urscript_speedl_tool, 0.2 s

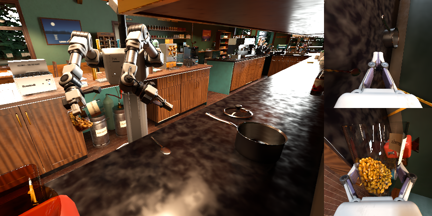R -299 259 508, 49 50 -72, 4 -83 -55, 88. L 28 270 657, 85 53 -6, 49 -81 -32, 0. Camera 434, -1 39 92, 100 2 0

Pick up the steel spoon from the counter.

speedl(in_tool([0.000, 0.000, 0.000, 0.00, 0.00, 0.00]), a=5) # right
rq_move(48) # right
speedl(in_tool([-0.001, -0.009, 0.002, -0.13, -0.10, 0.38]), a=5) # left
rq_move(215) # left
